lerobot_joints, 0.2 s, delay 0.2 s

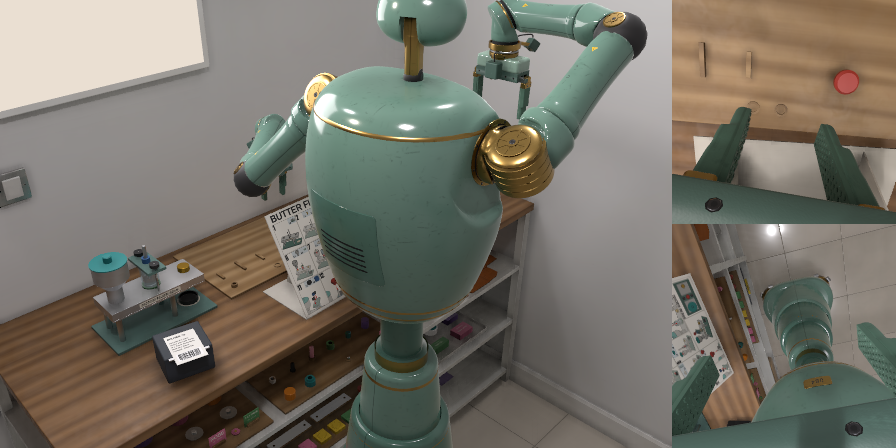R joints 124 8 -97 95 -90 104 -129, 347 26 582, 0 0 -100, 0 -100 0, 110. L joints -27 35 52 92 80 -117 83, 142 651 218, 0 7 -100, 99 -13 -1, 52. Torso joints 568. Base. Camera -934 -829 1113, 58 65 -48, 73 -68 -3
{"right_j1.pos": 123.6, "right_j2.pos": 8.3, "right_j3.pos": -97.2, "right_j4.pos": 95.0, "right_j5.pos": -90.1, "right_j6.pos": 103.5, "right_j7.pos": -129.0, "right_grip.pos": 100, "left_j1.pos": -26.9, "left_j2.pos": 35.3, "left_j3.pos": 51.6, "left_j4.pos": 92.1, "left_j5.pos": 79.8, "left_j6.pos": -117.4, "left_j7.pos": 83.0, "left_grip.pos": 47, "t1.pos": 567.5, "forward.pos": 0.0, "left.pos": 0.0, "turn_left.pos": 0.0}

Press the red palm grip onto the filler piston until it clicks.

{"right_j1.pos": 123.6, "right_j2.pos": 8.3, "right_j3.pos": -97.2, "right_j4.pos": 95.0, "right_j5.pos": -90.0, "right_j6.pos": 103.6, "right_j7.pos": -129.1, "right_grip.pos": 100, "left_j1.pos": -10.5, "left_j2.pos": 35.9, "left_j3.pos": 34.9, "left_j4.pos": 69.0, "left_j5.pos": 60.5, "left_j6.pos": -93.8, "left_j7.pos": 68.9, "left_grip.pos": 47, "t1.pos": 567.4, "forward.pos": 0.0, "left.pos": 0.0, "turn_left.pos": 0.0}
